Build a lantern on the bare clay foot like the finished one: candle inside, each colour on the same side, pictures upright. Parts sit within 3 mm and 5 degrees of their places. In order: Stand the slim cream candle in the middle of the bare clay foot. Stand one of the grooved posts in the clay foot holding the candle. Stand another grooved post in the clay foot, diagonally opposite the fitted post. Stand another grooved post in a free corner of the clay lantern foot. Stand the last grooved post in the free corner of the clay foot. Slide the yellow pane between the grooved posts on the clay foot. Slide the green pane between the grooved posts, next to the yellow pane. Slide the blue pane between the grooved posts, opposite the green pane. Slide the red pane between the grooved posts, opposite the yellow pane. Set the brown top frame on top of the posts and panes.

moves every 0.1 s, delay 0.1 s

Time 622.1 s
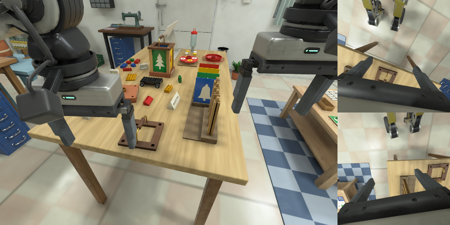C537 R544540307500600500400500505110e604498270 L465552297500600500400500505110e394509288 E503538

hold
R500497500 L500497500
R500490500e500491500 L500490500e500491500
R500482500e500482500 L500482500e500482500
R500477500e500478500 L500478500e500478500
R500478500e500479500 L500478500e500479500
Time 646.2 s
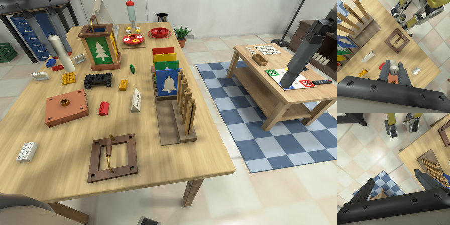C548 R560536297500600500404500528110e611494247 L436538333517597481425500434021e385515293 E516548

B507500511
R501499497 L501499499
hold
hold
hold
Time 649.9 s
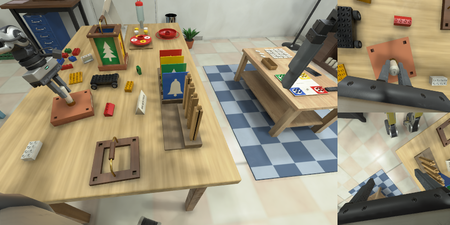C548 R560536297500600500404500528110e611494247 L396596364526597499493501400021e384529293 E516548

hold
hold
hold
L500501500500500500519
hold
hold
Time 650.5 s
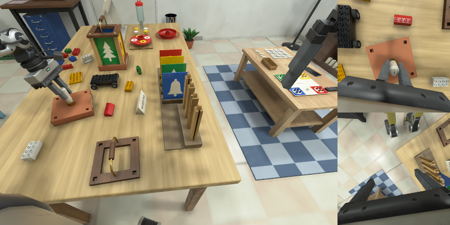C548 R560536297500600500404500528110e611494247 L396597364526597499493501400023e385529294 E516548

hold
hold
hold
hold
L497491500
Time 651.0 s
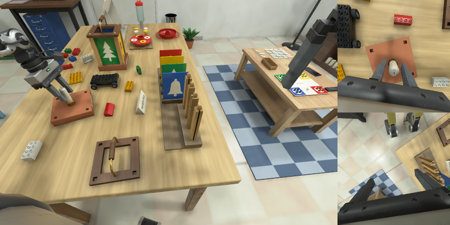C548 R560536297500600500404500528110e611494247 L396598364526597499493501400040e385529294 E516548

L495482500
L494478500499499500500
L496478500499497501500
L501475500498493502500
L508472500497488502500
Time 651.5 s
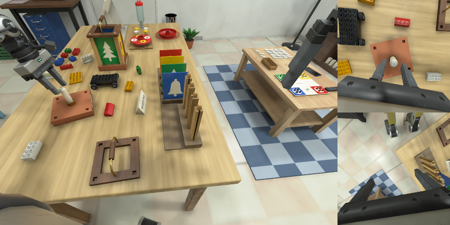C548 R560536297500600500404500528110e611494247 L394588364525597499497500400040e384527293 E516548

L523475500496485502500
L537482499496483503500e502491501
L546486498496482503500
L549488498496482502500
L550489498496482502500
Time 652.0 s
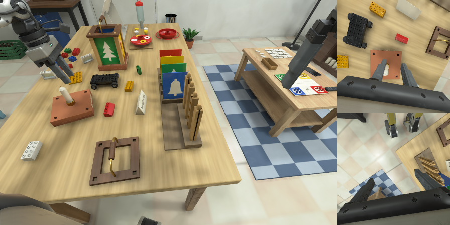C548 R560536297500600500404500528110e611494247 L411576363521598499526494404040e384523293 E516548

L550489499497482503500
L551488498497482503500
L551488498497482502500
L550489498497482502500
L549489498497482503497e523488520
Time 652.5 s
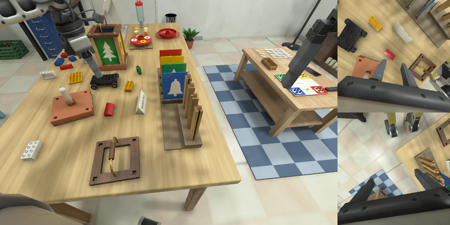C548 R560536297500600500404500528110e611494247 L439570362516599500557491418040e391520300 E516548

L550489498497482503500
L550489499498481502500
L550489499498481502500
L549488498498482503500
L550488498498482503500
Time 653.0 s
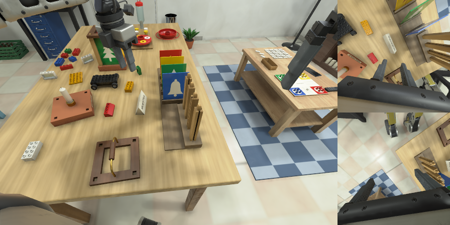C548 R560536297500600500404500528110e611494247 L464565361511599500580491440037e405515311 E516548

L550488498499482502500
L550489498499482502500e542487512
L549489498499482503500
L550488498499482503500
L549489498500482502500
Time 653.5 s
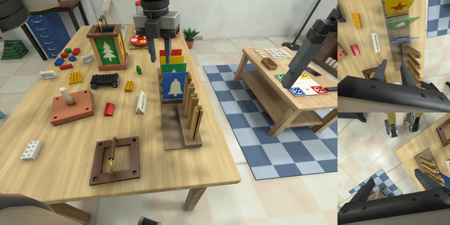C548 R560536297500600500404500528110e611494247 L494558360505600500596495474037e428508319 E516548

L545495499500482502500
L538502499500482502500
L525513499500484502500
L513521500500487502500
L504521500500493501500
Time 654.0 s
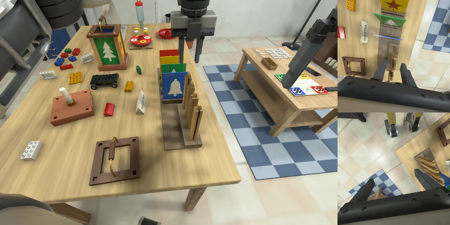C548 R560536297500600500404500528110e611494247 L513558359501600500600499503037e451507320 E516548

L501516500500498500500
L499508500
L500503500
hold
L500500500
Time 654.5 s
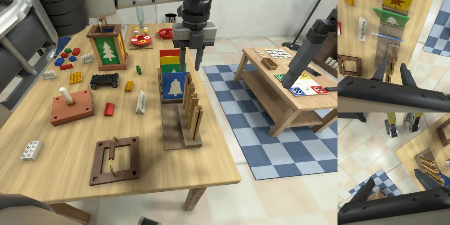C548 R560536297500600500404500528110e611494247 L514565359500600500600500510037e452510321 E516548

hold
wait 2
L500509500
L500519500
L500528500
L500530500
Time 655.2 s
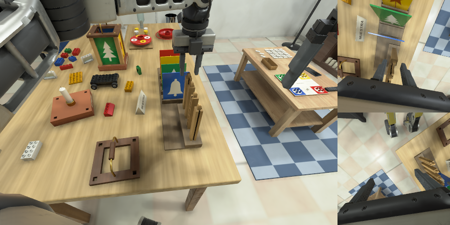C548 R560536297500600500404500528110e611494247 L514570359500600500600500509037e452512321 E516548

L500526500
L500517500
L500508500
hold
hold
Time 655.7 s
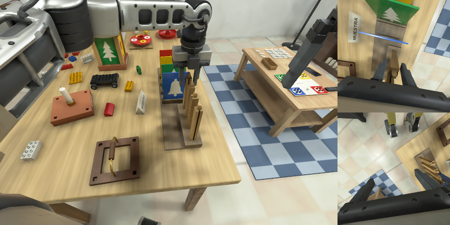C548 R560536297500600500404500528110e611494247 L514580359500600500600500510037e452518322 E516548

L500500500500500500475
hold
hold
hold
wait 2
L500491500500500500490
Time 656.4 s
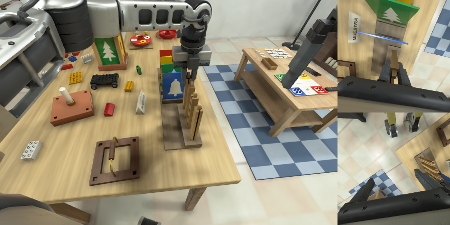C548 R560536297500600500404500528110e611494247 L514580359500600500600500510020e452518322 E516548

L499482500
L494476500500502500500
L486476500500505500500
L471481500500509500500
L457486500500513500500
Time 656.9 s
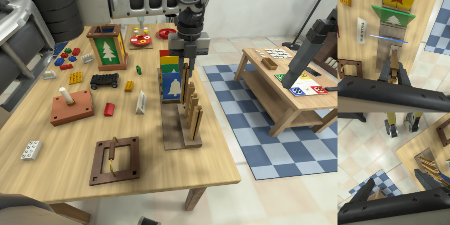C548 R560536297500600500404500528110e611494247 L509570359500600500600500504020e449513322 E516548

L449489501500516500500e452492495
L447489502499517500500e454493492
L447491503499517500500
L446492504500517501500
L446492506500517501500
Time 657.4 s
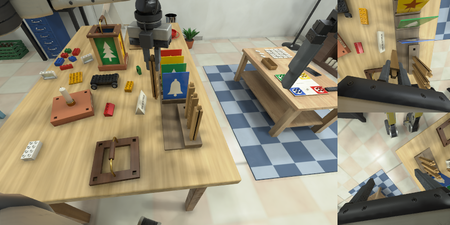C548 R560536297500600500404500528110e611494247 L484565360501600500597499477020e425510319 E516548

L447493507500517500500
L447495509500517500500
L447496511500518501500
L447497512500518501500
L448499513500518500500
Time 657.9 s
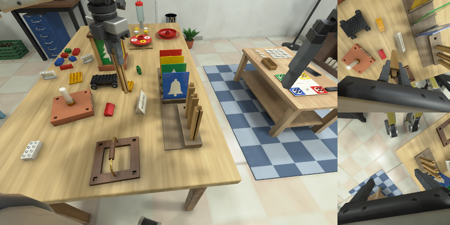C548 R560536297500600500404500528110e611494247 L452561365500600500583500444020e406512311 E516548

L448500515500517500500e485502490
L448501516500517500500e489500492
L449501518500518500500
L449503519500518501500
L450505520500517501500
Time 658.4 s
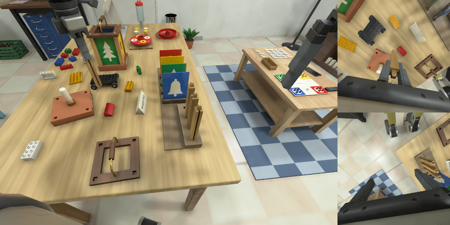C548 R560536297500600500404500528110e611494247 L427562373501600500563499423020e399514306 E516548

L453505520500516501500
L462507517501514500500
L472511513501511500500
L485515508
L496516503500502501500
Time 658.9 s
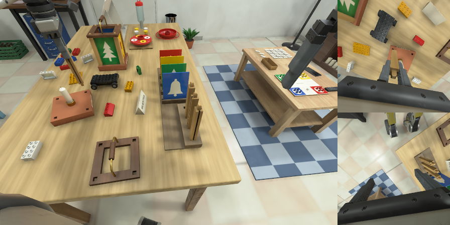C548 R560536297500600500404500528110e611494247 L403566382501600500540500408020e403516310 E516548

L501510500
L500504500
hold
hold
hold
hold
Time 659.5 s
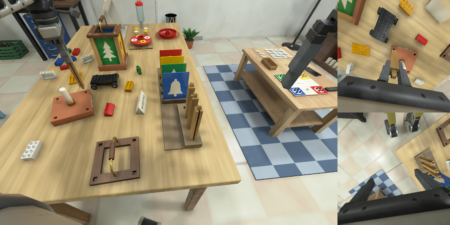C548 R560536297500600500404500528110e611494247 L402570383500600500539500408020e404518311 E516548

L501506500
L501513500501500500500
L500516499
L500516499
L500515500
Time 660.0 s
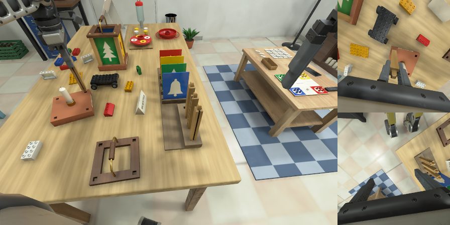C548 R560536297500600500404500528110e611494247 L403575383500600501539501408020e402520310 E516548

L500513501
L500507500
L500502500
L500502500
hold
L500502500500500500516
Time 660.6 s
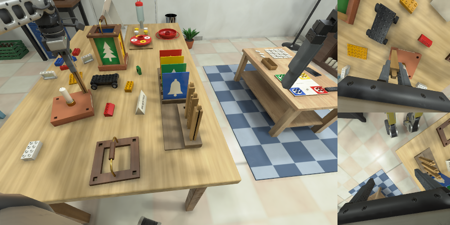C548 R560536297500600500404500528110e611494247 L403579383500600501539501408020e402522310 E516548

hold
hold
hold
hold
hold
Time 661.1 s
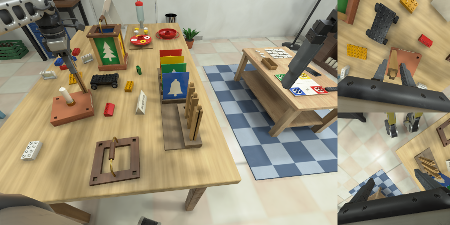C548 R560536297500600500404500528110e611494247 L403580383500600501539501408036e402522310 E516548

hold
hold
hold
hold
hold
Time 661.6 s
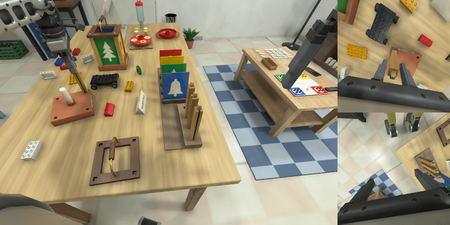C548 R560536297500600500404500528110e611494247 L403580383500600501539501408036e402522310 E516548

hold
hold
hold
hold
hold
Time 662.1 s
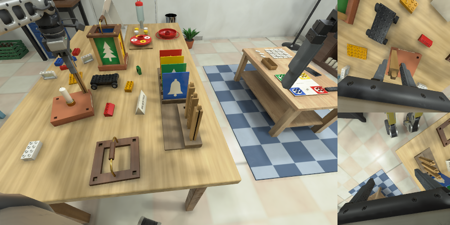C548 R560536297500600500404500528110e611494247 L403580383500600501539501408036e402522310 E516548

hold
hold
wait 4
L500491500
L501481500
L503473499500499500500
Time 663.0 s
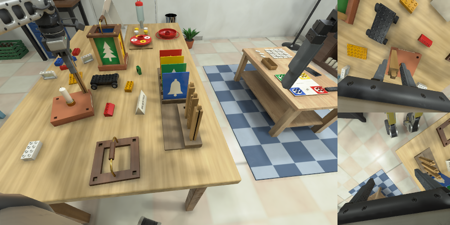C548 R560536297500600500404500528110e611494247 L403579383500600501539501408036e402522310 E516548

L507470497500498500500
L520475493500494500500
L533483489499489500500
L542488487499486500500
L546489486500484500500e498491496
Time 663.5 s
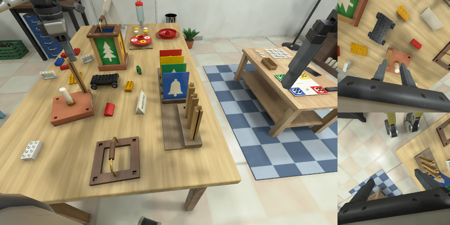C548 R560536297500600500404500528110e611494247 L409566381500600501545501411036e401516308 E516548

L549490484500484499500
L549490484500484499500
L549492485500483500500
L549493485499483500500
L550493484499484499500
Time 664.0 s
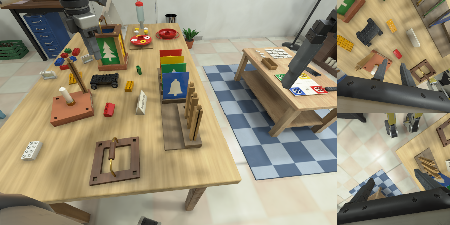C548 R560536297500600500404500528110e611494247 L437560372500600501571501430036e402513309 E516548

L550494484500484499500
L550495484500483500500e520490509
L550496484500483500500
L549498484500484500500
L550499485500484499500
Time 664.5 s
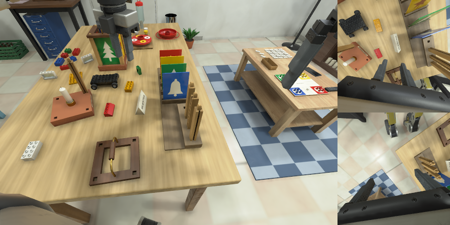C548 R560536297500600500404500528110e611494247 L465557363499600501589501455036e412508314 E516548

L550500485500483499500
L549501484500483500500
L549502484499484500500
L550502484499484499500
L549503485500484499500e538494504
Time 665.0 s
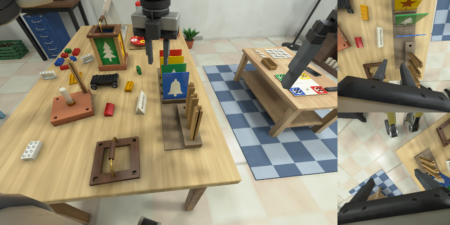C548 R560536297500600500404500528110e611494247 L492557354499600500599501484036e429506319 E516548

L546504485501485500500
L538507488500488500500
L527511492500491500500
L513515496
L504516499
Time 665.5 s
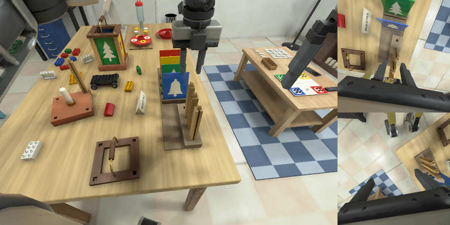C548 R560536297500600500404500528110e611494247 L514561347499600500600501509036e447505320 E516548

L500510500500500499500
hold
L500500500
hold
hold
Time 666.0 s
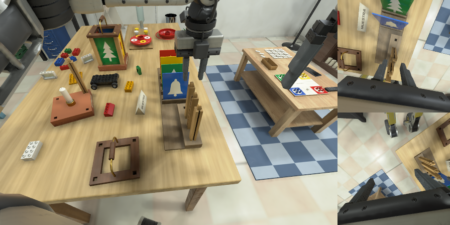C548 R560536297500600500404500528110e611494247 L515565347500600500600500510036e448507321 E516548

L500509500
L500519500
L500528500
L500531500
L500526500
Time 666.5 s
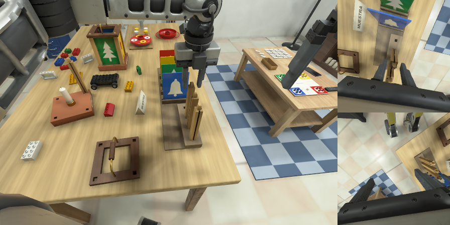C548 R560536297500600500404500528110e611494247 L515574347500600500600500510036e448511321 E516548

L500517500
L500509500
hold
hold
L500499500500500500476
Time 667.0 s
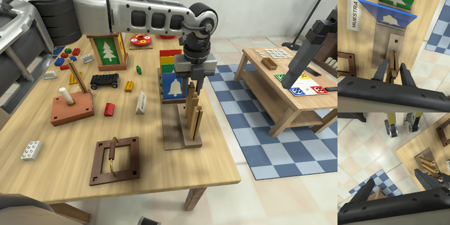C548 R560536297500600500404500528110e611494247 L515581347500600500600500510036e448515322 E516548

hold
hold
L500500500
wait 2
L500491500
L499481500
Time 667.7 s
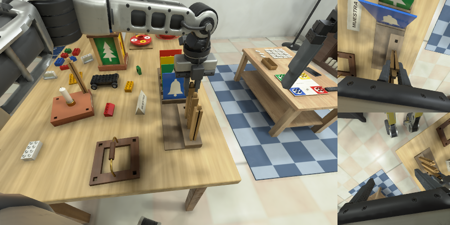C548 R560536297500600500404500528110e611494247 L515580346500600500600500510020e448515322 E516548

L495472500
L488469500499499500500
L473475500500498500500
L458486499500497500500
L449494499500497500500
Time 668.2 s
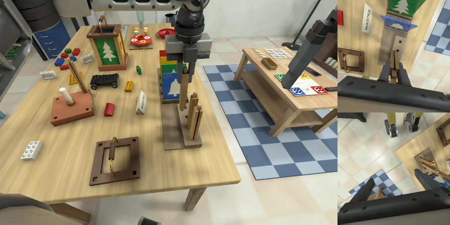C548 R560536297500600500404500528110e611494247 L507567346500600501599499512020e441509321 E516548

L446498499499496500500
L445499499499496501500e452499486
L445499499500496501500e454499483
L445499499500497500500
L445499499500497500500
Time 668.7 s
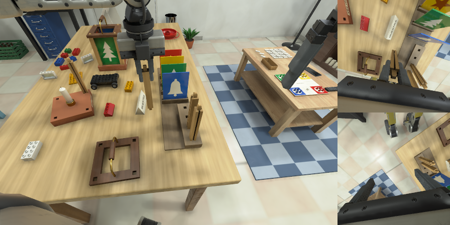C548 R560536297500600500404500528110e611494247 L477566346501600500598499519020e415508315 E516548

L445499499500496501500
L445499499499496501500
L445499499499496501500
L445499499500496500500
L446499499500497500500
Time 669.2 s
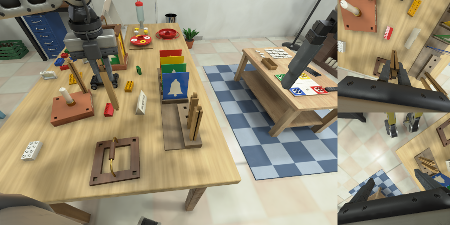C548 R560536297500600500404500528110e611494247 L447565346500600500597500526020e393513301 E516548

L446499499500497501500
L445499500500496501500
L445499500500496500500
L445499499500496500500
L445499499500496501500
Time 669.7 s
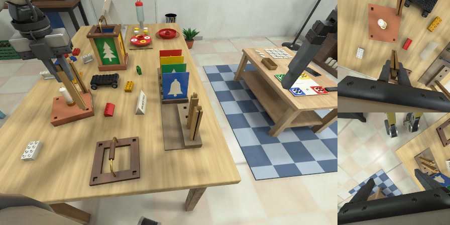C548 R560536297500600500404500528110e611494247 L417565345501600500595499532020e380520286 E516548

L446499499500496501500
L448500499500497501500
L457503499500497500500
L469506500
L483512500501499501500
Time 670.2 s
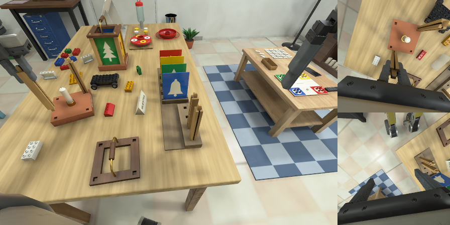C548 R560536297500600500404500528110e611494247 L390565345501600500592499538020e375524276 E516548

L494516500
L499511500
hold
hold
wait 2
L501507500
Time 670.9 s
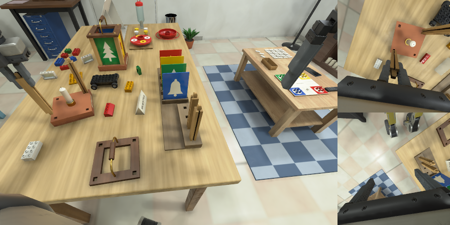C548 R560536297500600500404500528110e611494247 L387570345500600501592500539020e374525274 E516548

L501513500499499499500
L500516500
L500517501500500500500
L500516500
L500513500
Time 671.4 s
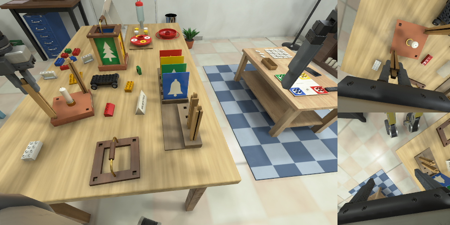C548 R560536297500600500404500528110e611494247 L387577345500600500592500539020e374526274 E516548

L500507500
L500502500
hold
hold
L500502500500500500516
hold
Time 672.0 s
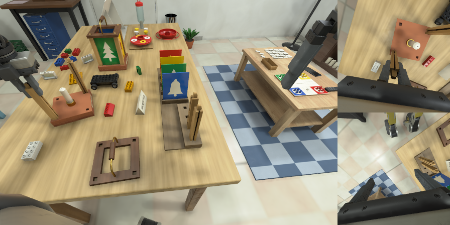C548 R560536297500600500404500528110e611494248 L387580345500600500592500539020e374526274 E516548

hold
hold
hold
hold
hold
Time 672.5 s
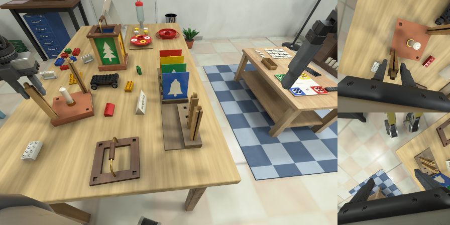C548 R560536297500600500404500528110e611494247 L387580345500600500592500539036e374526274 E516548

L500491500
L500482500
L500477500500501500500
L501476500500503500500
L504473499500507500500
